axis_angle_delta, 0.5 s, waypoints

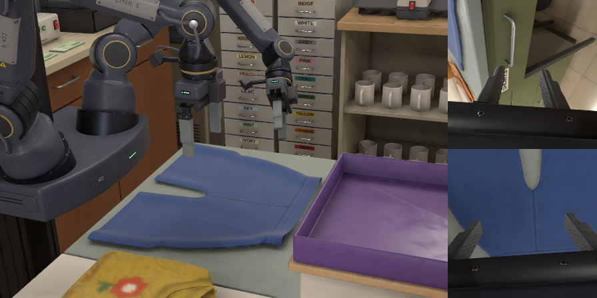R 484 -172 300, 0 0 -100, 0 100 0, 110. L 497 242 157, 26 -72 -65, -3 66 -75, 46. Base. Camera 969 -1169 760, -37 84 -40, 92 39 -4

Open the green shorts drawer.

right position: 0.0 0.0 0.0
left position: 2.6 -8.2 -6.7; rotation: -0.96 -0.18 0.19 22.4; gripper: 3.8
base: 0.0 0.0 0.0
